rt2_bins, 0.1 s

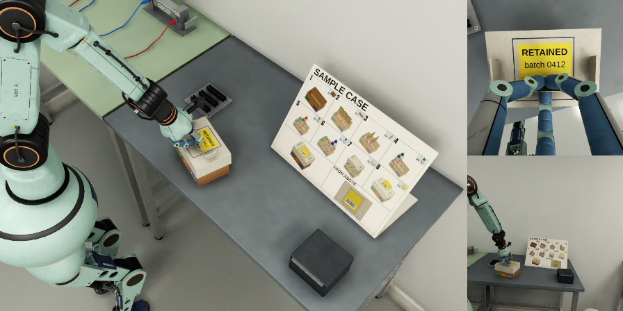R 374 -151 124, 41 -6 -91, -59 -78 -21, 2, tips 0 -9 145, 7 3 145, -8 5 146. Base. Camera -41 -926 1217, 35 48 -80, 80 -60 -1

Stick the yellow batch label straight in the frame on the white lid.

0 128 129 126 128 128 128 255 128 128 128 128 128 128 128 128 128 128 128 128
